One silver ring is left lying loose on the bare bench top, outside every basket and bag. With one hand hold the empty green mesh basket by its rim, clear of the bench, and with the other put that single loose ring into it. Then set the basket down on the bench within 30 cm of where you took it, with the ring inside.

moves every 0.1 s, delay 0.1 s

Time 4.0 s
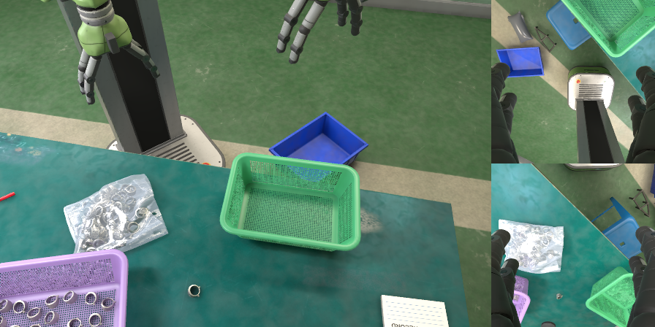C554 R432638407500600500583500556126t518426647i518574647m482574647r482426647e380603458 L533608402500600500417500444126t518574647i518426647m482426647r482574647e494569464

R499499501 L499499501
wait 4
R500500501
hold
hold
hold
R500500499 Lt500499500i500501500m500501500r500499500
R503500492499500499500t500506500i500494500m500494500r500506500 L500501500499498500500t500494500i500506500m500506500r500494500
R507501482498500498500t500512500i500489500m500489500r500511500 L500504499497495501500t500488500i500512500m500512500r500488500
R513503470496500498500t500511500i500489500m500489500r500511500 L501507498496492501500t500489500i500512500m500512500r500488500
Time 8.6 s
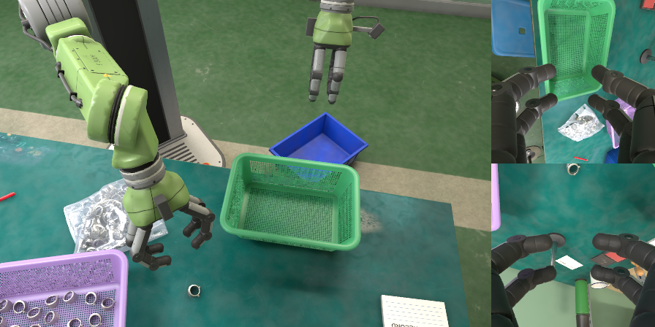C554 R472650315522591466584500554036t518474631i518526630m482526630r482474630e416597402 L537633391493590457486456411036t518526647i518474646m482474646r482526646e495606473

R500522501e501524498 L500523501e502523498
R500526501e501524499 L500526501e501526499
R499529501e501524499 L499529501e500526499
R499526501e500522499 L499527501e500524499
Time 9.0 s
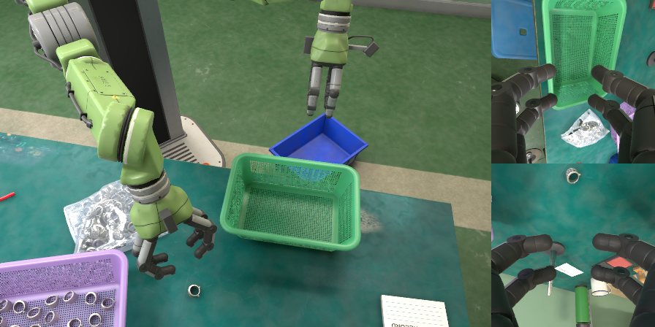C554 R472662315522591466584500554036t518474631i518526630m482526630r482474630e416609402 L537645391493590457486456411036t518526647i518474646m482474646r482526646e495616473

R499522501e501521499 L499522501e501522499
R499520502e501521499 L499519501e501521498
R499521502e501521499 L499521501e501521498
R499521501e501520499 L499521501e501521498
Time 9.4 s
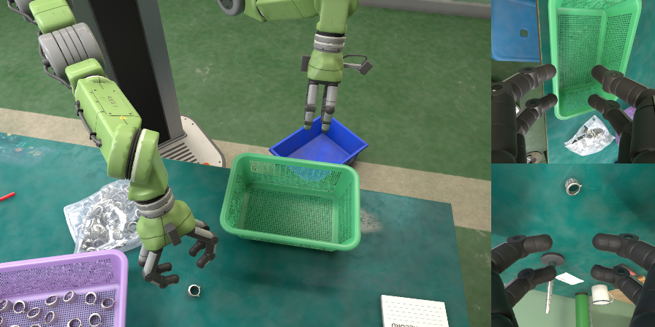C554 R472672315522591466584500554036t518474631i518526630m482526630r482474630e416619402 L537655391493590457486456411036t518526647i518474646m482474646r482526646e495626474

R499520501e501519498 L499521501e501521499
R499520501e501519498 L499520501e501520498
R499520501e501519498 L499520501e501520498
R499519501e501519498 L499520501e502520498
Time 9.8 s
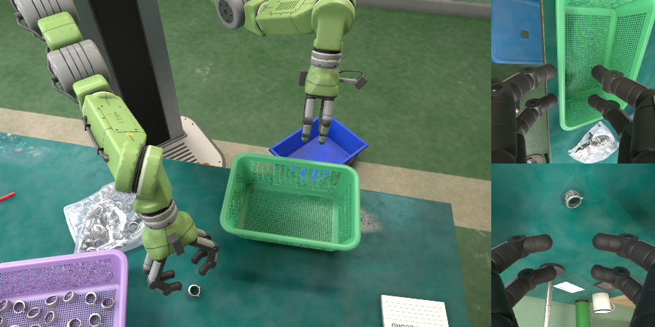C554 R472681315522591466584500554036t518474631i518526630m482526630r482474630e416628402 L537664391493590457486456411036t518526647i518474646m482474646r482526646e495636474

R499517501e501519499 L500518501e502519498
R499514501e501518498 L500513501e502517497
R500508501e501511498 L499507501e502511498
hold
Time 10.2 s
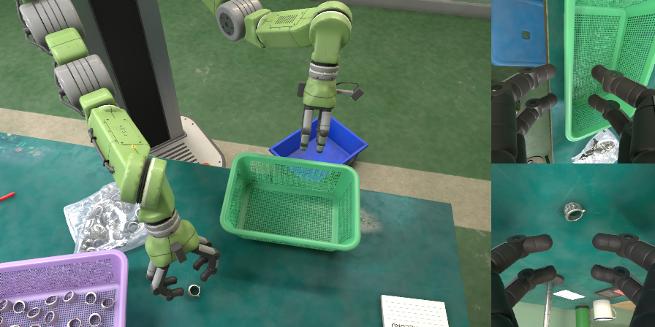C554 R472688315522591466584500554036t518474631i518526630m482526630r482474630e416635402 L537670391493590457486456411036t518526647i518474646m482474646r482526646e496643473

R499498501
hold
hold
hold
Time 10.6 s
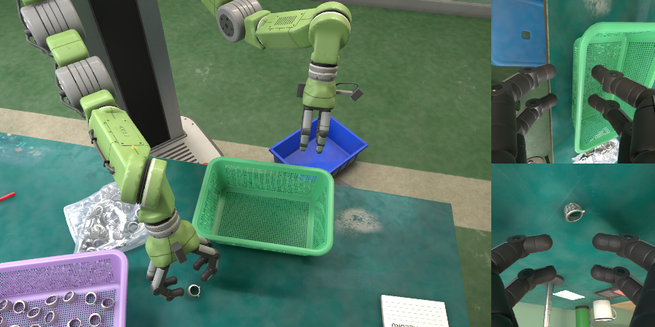C554 R472687315522591466584500554036t518474631i518526630m482526630r482474630e416635402 L537670391493590457486456411036t518526647i518474646m482474646r482526646e495643473

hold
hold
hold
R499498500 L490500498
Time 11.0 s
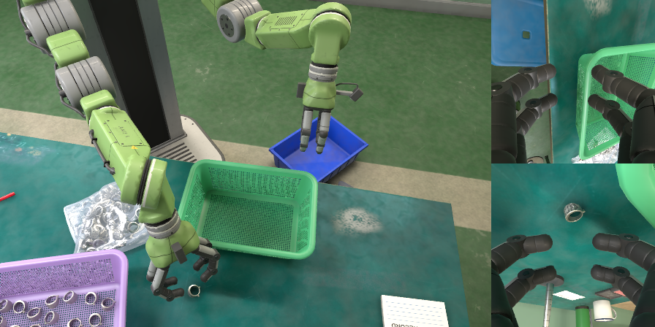C554 R472687315522591466584500554036t518474631i518526630m482526630r482474630e416635402 L537670391493590457486456411036t518526647i518474646m482474646r482526646e495643473

R498498499 L478502495
R498497498 L467503492
R497497497 L460504490
R497496497 L458506489
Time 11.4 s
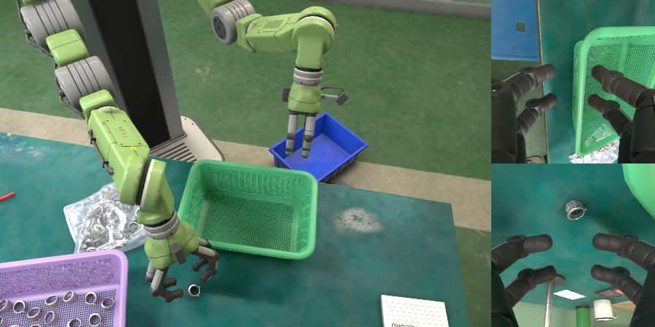C554 R471686314522591466584500554036t518474631i518526630m482526630r482474630e416634401 L525672388493590457486456411036t518526647i518474646m482474646r482526646e489646474

R497497497 L461508489
R498496497 L473513489
R498496497 L485519489
R498497497 L493521490500499501500
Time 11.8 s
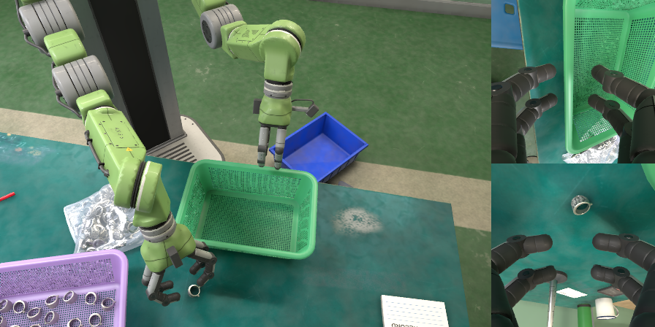C554 R470685312522591466584500554036t518474631i518526630m482526630r482474630e416633399 L512678382493590457486456411036t518526647i518474646m482474646r482526646e483649473

R498497497 L498520491
R498497498 L499518492
R498498499 L498515494
R499498500 L499508497
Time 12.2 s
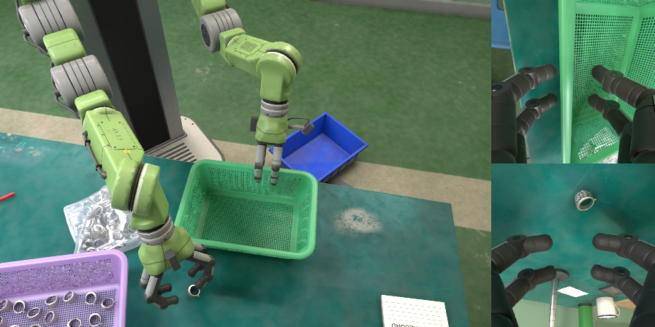C554 R470685310522591466584500554036t518474631i518526630m482526630r482474630e416632398 L512686378493590457487456411036t518526647i518474646m482474646r482526646e483651472

hold
L500500501
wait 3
R499499502
R499498502
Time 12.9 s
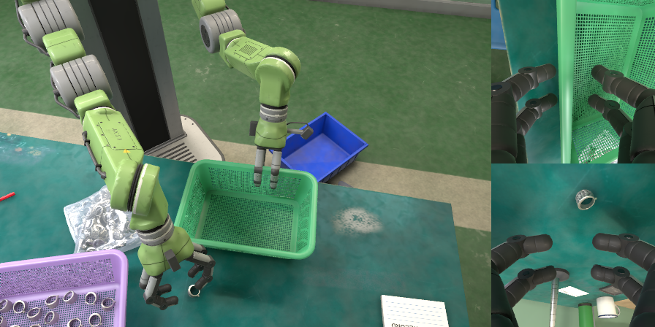C554 R470684310522591466584500554036t518474631i518526630m482526630r482474630e416632398 L512687378493590457487456411036t518526647i518474646m482474646r482526646e483651472

R499498502
hold
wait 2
Lt500495500i500505500m500505500r500495500
hold
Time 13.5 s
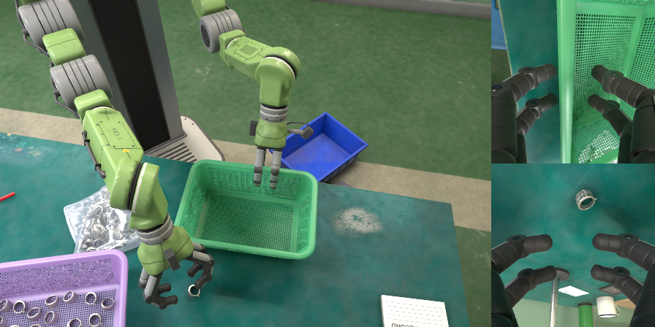C554 R470684310522591466584500554036t518474631i518526630m482526630r482474630e416632398 L512687378493590457487456411036t518526647i518474646m482474646r482526646e483651472

Lt500495500
Lt500495500i500505500m500505500r500495500
Lt500495500i500505500m500505500r500495500
Lt500495500i500505500m500505500r500495500
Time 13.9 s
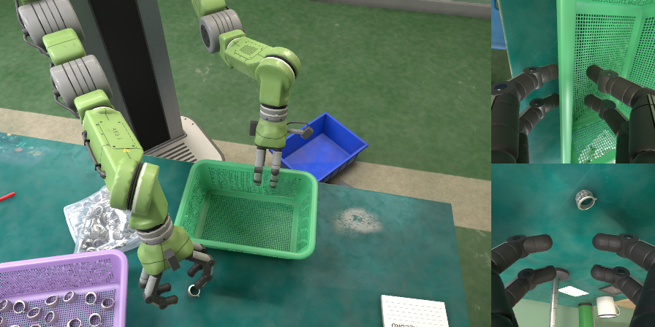C554 R470684310522591466584500554036t518474631i518526630m482526630r482474630e416632398 L512687378493590457487456411023t518519647i518480646m482480646r482520646e483651472

Lt500495500i500505500m500505500r500495500
Lt500495500i500505500m500505500r500495500
Lt500495500i500505500m500505500r500495500
Lt500495500i500505500m500505500r500495500
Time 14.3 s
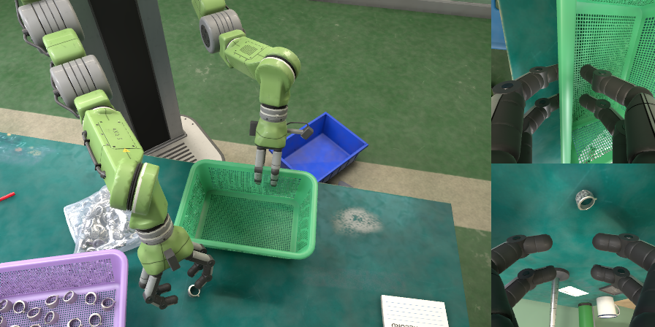C554 R470684310522591466584500554036t518474631i518526630m482526630r482474630e416632398 L512687378493590457487456411010t518513647i518486647m482486647r482514647e483651472

Lt500495500i500505500m500505500r500495500
Lt500495500i500505500m500505500r500495500
Lt500495500i500505500m500506500r500495500
Lt500499500i500503500m500501500r500497500
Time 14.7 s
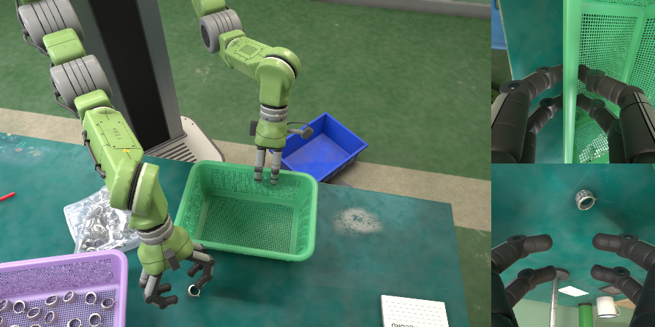C554 R470684310522591466584500554036t518474631i518526630m482526630r482474630e416632398 L512687378493590457487456411001t518507647i518491647m482490647r482508647e483651472

Lt500490495i500514493m500515493r500487494
Lt500480488i500527483m500528483r500474484
Lt500474483i500536474m500536474r500466475
Li500534476m500534476r500467476
Lr500467477
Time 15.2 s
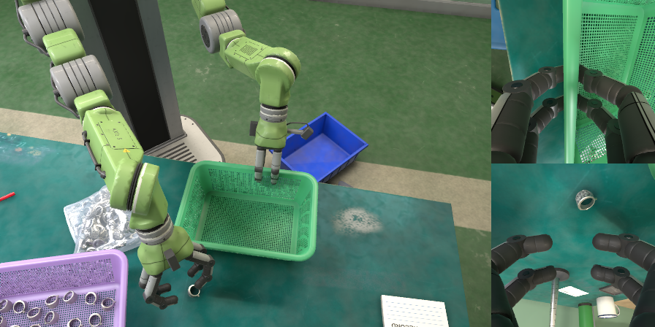C554 R470684310522591466584500554036t518474631i518526630m482526630r482474630e416632398 L512687378493590457487456411000t518505646i518494646m482494645r482506646e483651472

Li500533477
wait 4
L500498501
hold
hold
hold
L500495502
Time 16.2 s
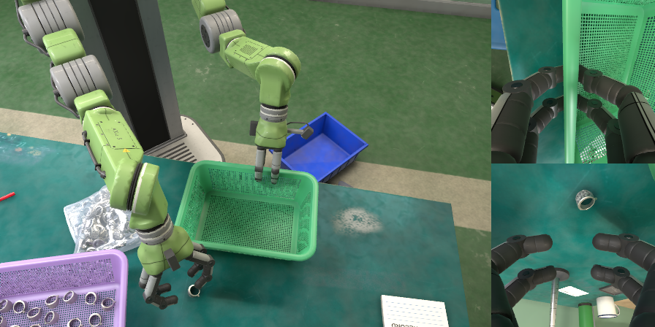C554 R470684310522591466584500554036t518474631i518526630m482526630r482474630e416632398 L512686378493590457487456411000t518505646i518494646m482494645r482506646e483651472

L501491503
L504487504
R500500502 L506486505
R503508502 L508485506m500533478
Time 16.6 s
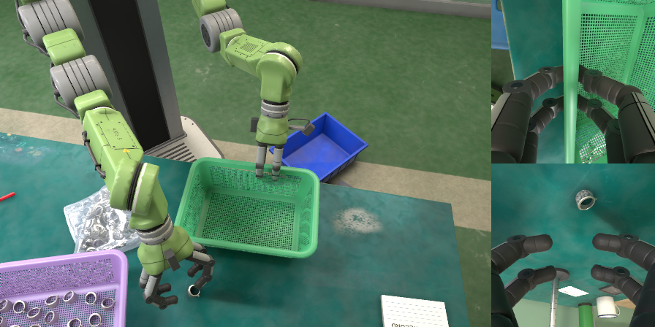C554 R470684310522591466584500554036t518474631i518526630m482526630r482474630e416632398 L513683379493590457487456411000t518505646i518494646m482494645r482506646e484650472

R507518503 L510485507
R509525504 L512485508
R510526504 L512485508
R507524503 L511486508
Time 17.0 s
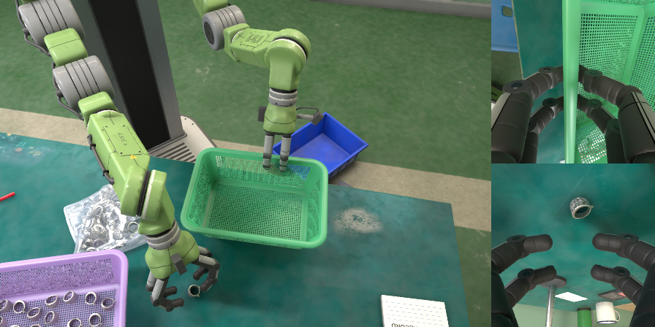C554 R473693311522592466584500554036t518474631i518526630m482526630r482474630e418632398 L518677382493590457487456411000t518505646i518494646m482494646r482506646e486648472

R503519502 L510486508
R500516502 L508489506
R498513502 L506492505
R499506501
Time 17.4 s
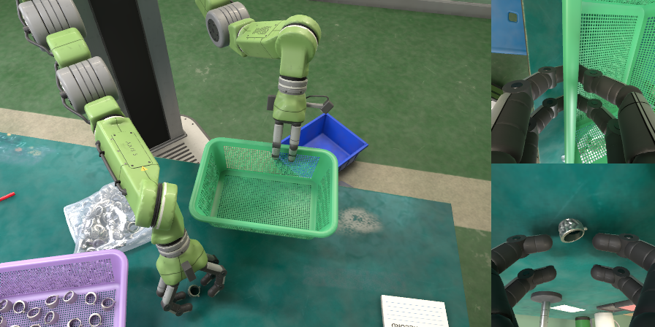C554 R474702312522591466584500554036t518474631i518526630m482526630r482474630e419632398 L522672384493590457487456411000t518505646i518494646m482494646r482506646e488646472

hold
hold
R498499502
hold
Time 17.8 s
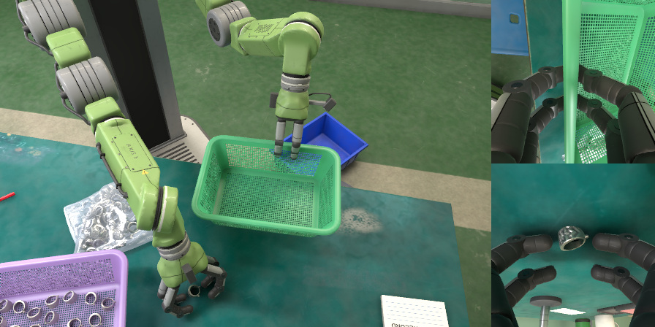C554 R474703312522591466584500554036t518474631i518526630m482526630r482474630e419632398 L522671385493590457487456411000t518505646i518494646m482494646r482506646e488646472

hold
Rt500503500i500497500m500497500r500503500
Rt500505500i500495500m500495500r500505500
hold
Rt500503500i500495500m500495500r500505500
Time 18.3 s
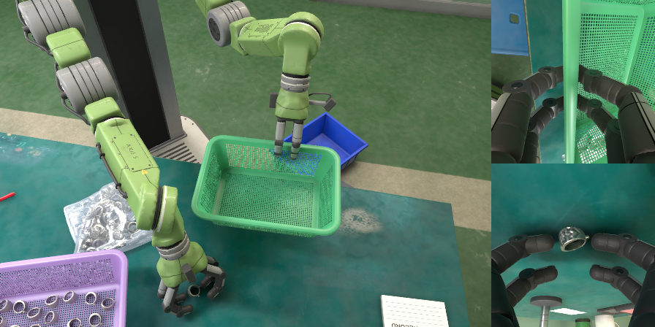C554 R474703312522591466584500554030t518477631i518523630m482523630r482477630e419633398 L522671384493590457487456411000t518505646i518494646m482494646r482506646e488646472

Rt500502500i500495500m500495500r500505500
Rt500502500i500495500m500495500r500505500
Rt500503500i500500501m500495500r500505500
Rt500498500i500501500m500495500r500505500
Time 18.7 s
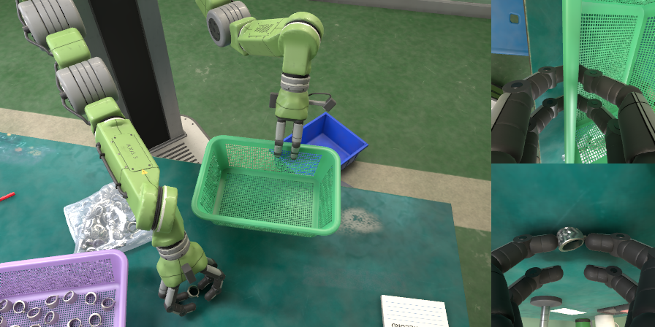C554 R474703312522591466584500554023t518479631i518519631m482517630r482483630e419633398 L522671385493590457487456411000t518505646i518494646m482494646r482506646e488646472

Rm500495500r500505500
Rm500495500r500505500
Rm500495500r500505500
Rm500495500r500505500
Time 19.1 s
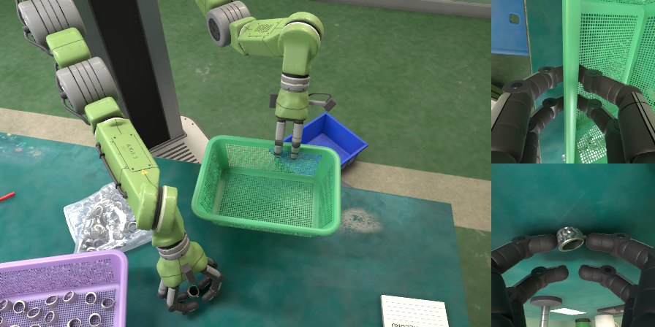C554 R474703312522591466584500554026t518478631i518520631m482512630r482488630e419633398 L522671384493590457487456411000t518505646i518494646m482494646r482506646e488646472

Rm500495500r500505500
Rm500495500r500505500
Rt500506499i500496498m500497498r500503498
Rt500511497i500489495m500491494r500509494
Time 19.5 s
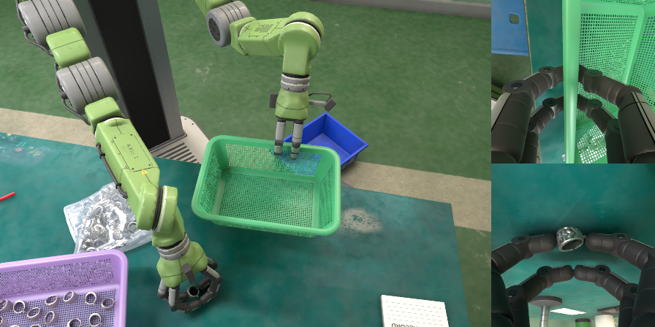C554 R474703312522591466584500554026t518478631i518520631m482507631r482493631e419633398 L522671385493590457487456411000t518505646i518494646m482494646r482506646e488646472

Rt500511496i500487494m500489493r500511493
Rt500510496i500487495
Ri500486494
Rm500489494r500511494 Li500533478m500532479
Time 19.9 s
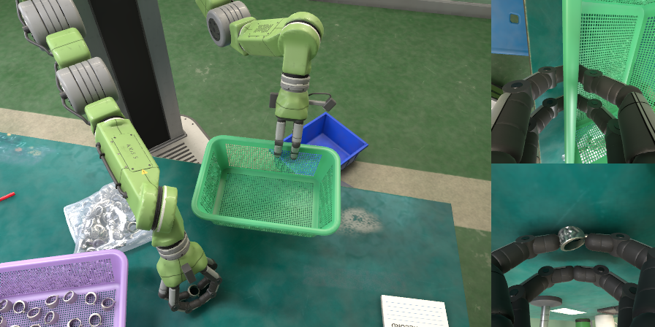C554 R474703312522591466584500554021t518481631i518519630m482506630r482494630e419633398 L522671385493590457487456411000t518505646i518493646m482493646r482506646e488646472

Rt500510495i500485493m500489493r500511493
R499498501t500510494m500488492r500512492
R500490501t500511493i500483491m500487491r500513491
R500479501t500512493i500482491m500485490r500515490
R500468502i500481490
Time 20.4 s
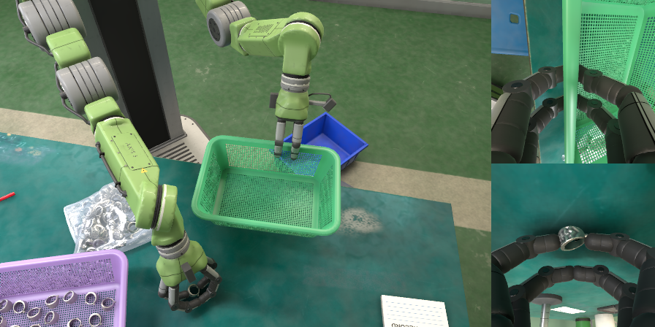C554 R474699312522591466584500554021t518482631i518519631m482506630r482494630e419633398 L522671384493590457487456411000t518505646i518493646m482493646r482505646e488646472

R500461503t500513493
R502454505t500514492i500480489m500483489r500517489
R503449508501501500500t500515491i500478487m500481487r500519487
R506447512502502500500t500517489i500475485m500479484r500521484
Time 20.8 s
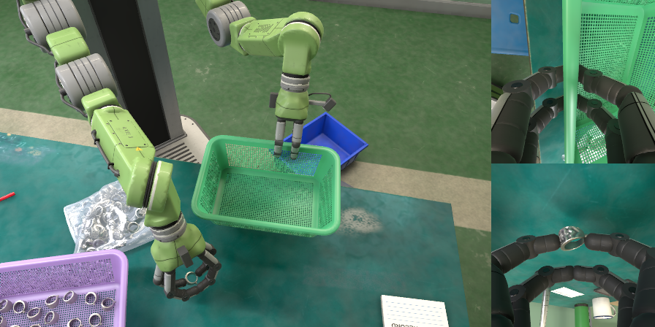C554 R475680313522591466585500553020t518482631i518519631m482506630r482494630e419630399 L522671385493590457487456411000t518505646i518493646m482493646r482505646e488646472

R509449517502502500500i500475484m500478483r500522483
R515456526503503501500
R520466536505505501500t500510496i500486493m500476482r500524482
R525479543506507500500t500508498
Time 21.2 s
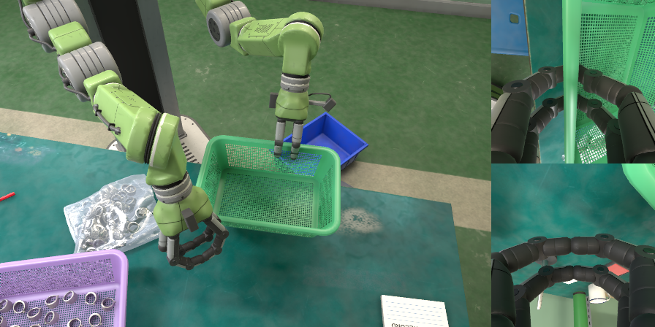C554 R481662324520593469587498549000t518493625i518505624m482506630r482494630e423625403 L522671384493590457487456411000t518505646i518493646m482493646r482505646e488646472

R523491538505506500500t500498506i500502506m500498500r500502500
R512498521t500500505i500500505
Rt500502504i500499504 Lt500475483
R498500500501500500500t500502501i500500501
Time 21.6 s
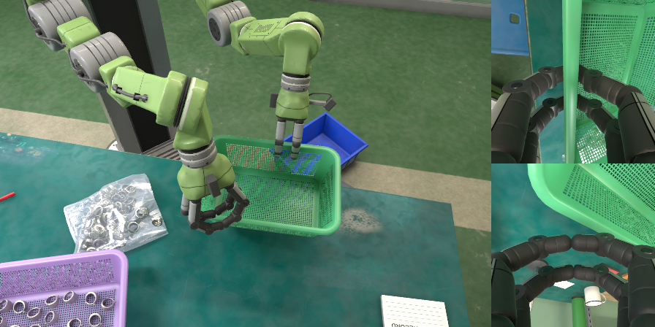C554 R487660334518594471590496544000t518493631i518506631m482506631r482494631e426625406 L522671385493590457487456411000t518505646i518493646m482493646r482505646e488646472

Rt500505496i500492495m500489494r500511494
Rt500502497i500496497m500494497r500506497
Ri500497498
Rm500496497r500504497
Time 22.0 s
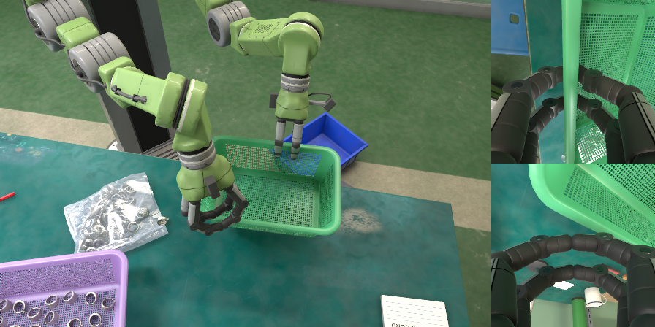C554 R487660333518594472590495544000t518493630i518505630m482506631r482494631e426625406 L522671384493590457487456411000t518505646i518493646m482493646r482505646e488646472

Ri500498499
R499499501
R498499502500499500500t500501499i500499499m500497498r500503498
R495499504500496500500t500495500i500505500m500504499r500496499
R490499506499491500500t500488502i500513501m500513500r500487500
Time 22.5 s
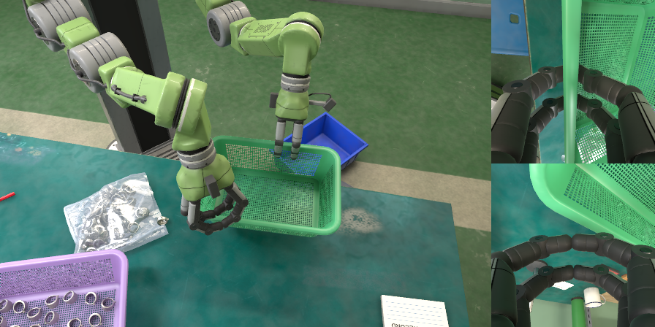C554 R486660334519594473589496546000t518492630i518506630m482507631r482493631e426625406 L522671384493590457487456411000t518505646i518493646m482493646r482505646e488646472

R485498509499486500500t500486501i500516501m500517500r500483500
R483498511499483500500
R482498512500482500500m500507500r500493500
R481499512500482500500
